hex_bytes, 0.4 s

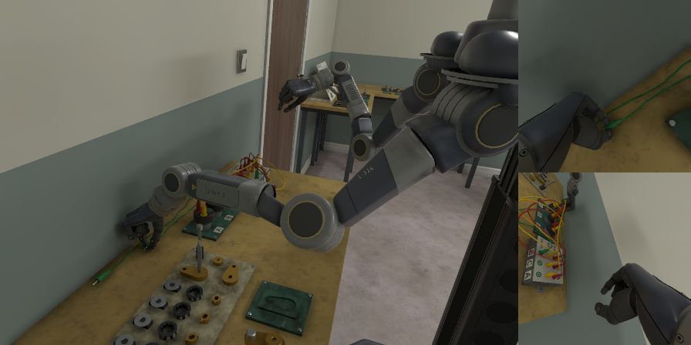R 107 281 1232, -54 80 26, -76 -32 -57, 8, tips 15 30 124, 15 63 125, 6 44 74, -10 40 66, -22 39 60. L -248 518 705, -2 100 0, 94 2 -33, 1, tips 15 -34 124, 16 -55 126, 6 -45 62, -10 -42 56, -22 -41 51. Base. Camera 1333, 2 40 91, 100 -6 0

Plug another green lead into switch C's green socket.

7FF803804800800800EA680080080080080080080080080080080080080080080081080F627800800800FFF800800800800800800800800800800800800800800800800800800
